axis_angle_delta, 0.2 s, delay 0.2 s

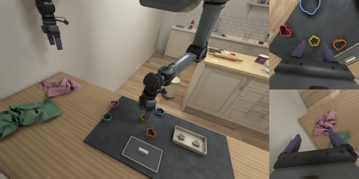R 464 -455 262, 0 0 -100, 0 100 0, 94. L 332 206 64, 0 0 -100, 60 80 0, 58. Base. Camera 760 420 570, -65 -47 -60, -65 75 12

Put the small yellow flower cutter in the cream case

right position: 0.0 0.0 0.0
left position: -0.1 0.1 -1.4; rotation: 0.06 0.00 -1.00 1.0
base: 0.0 0.0 0.0
